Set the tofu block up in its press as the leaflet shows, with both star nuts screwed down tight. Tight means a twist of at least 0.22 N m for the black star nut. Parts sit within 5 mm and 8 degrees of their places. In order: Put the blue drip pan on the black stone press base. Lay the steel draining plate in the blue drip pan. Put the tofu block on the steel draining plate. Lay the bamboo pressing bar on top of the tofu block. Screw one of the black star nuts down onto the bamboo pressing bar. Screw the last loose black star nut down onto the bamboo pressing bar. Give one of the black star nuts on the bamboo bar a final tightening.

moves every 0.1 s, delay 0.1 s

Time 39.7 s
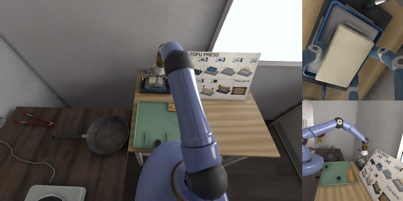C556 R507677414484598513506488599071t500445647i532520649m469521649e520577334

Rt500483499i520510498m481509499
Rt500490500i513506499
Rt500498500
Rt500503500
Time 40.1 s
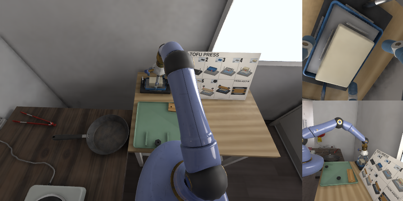C556 R507677414484598513506488599114t500426647i553531647m448531647e520577334

Rt500504500
R500496500t500504500
R500484500t500504500
R501471499t500505500
R503462496t500505500
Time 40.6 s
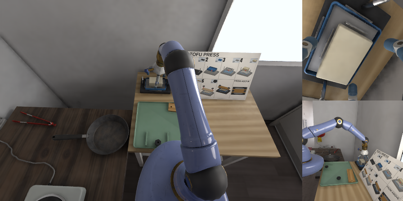C556 R507672414484598513506488599113t500433647i555531647m446532647e521574332

R508463489501500499500
R519477474503502497500e499464474
R528492462504503495500
R532505456504503494500
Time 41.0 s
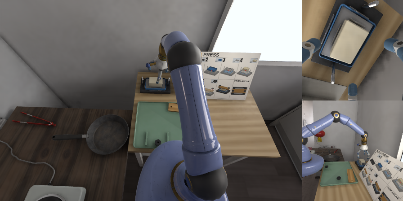C556 R511660408486598516507485599110t500437647i555531647m446532647e521563325

R535516454501503494500
R535522454498502495500
R533524457495502496500
R533526458491502496500
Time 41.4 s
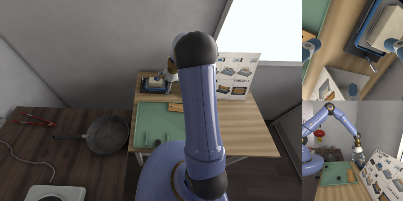C556 R526665389494598520510481598110t500437647i555531647m446532647e524551315

R531528460489502497500
R527527465489502497500
R522524472491502497500
R514521481493501498500
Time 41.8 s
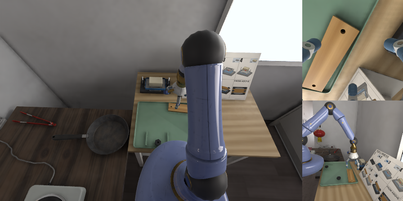C556 R540678370499600505512495599110t500437647i555531647m446532647e528553318

R507516491
R502508497
hold
hold
